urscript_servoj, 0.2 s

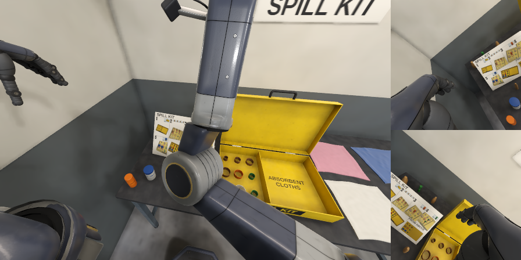R joints -56 98 26 71 -64 -115 -4, 482 25 593, 0 0 -100, 100 0 0, 96, tips 15 -12 123, 21 106 124, 4 106 125, -13 107 122, -28 104 102. L joints 87 103 -36 75 94 -108 -3, 366 487 598, 0 0 -100, -100 0 0, 96, tips 15 12 123, 21 -106 124, 4 -106 125, -13 -107 122, -28 -104 102. Torso joints 707. Base. Head 10 42. Camera 108 18 755, 73 13 -67, 18 -98 0
servoj([-0.9695, 1.7079, 0.4552, 1.2324, -1.1215, -2.0136, -0.0656]) # right
rq_move(0) # right
set_thumb([0.015, -0.012, 0.123]) # right
set_index([0.021, 0.106, 0.124]) # right
set_middle([0.004, 0.106, 0.125]) # right
set_ring([-0.013, 0.107, 0.122]) # right
set_little([-0.028, 0.104, 0.102]) # right
servoj([1.5180, 1.8003, -0.6264, 1.3100, 1.6473, -1.8902, -0.0442]) # left
rq_move(0) # left
set_thumb([0.015, 0.012, 0.123]) # left
set_index([0.021, -0.106, 0.124]) # left
set_middle([0.004, -0.106, 0.125]) # left
set_ring([-0.013, -0.107, 0.122]) # left
set_little([-0.028, -0.104, 0.102]) # left
set_torso([0.707])
set_base([0.000, 0.000, 0.0000])
set_head([0.1762, 0.7348])

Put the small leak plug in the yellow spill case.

servoj([-0.9618, 1.7083, 0.4634, 1.2184, -1.1156, -2.0048, -0.0596]) # right
servoj([1.5067, 1.8020, -0.6360, 1.3027, 1.6414, -1.8851, -0.0444]) # left
set_base([0.030, 0.000, -0.0027])
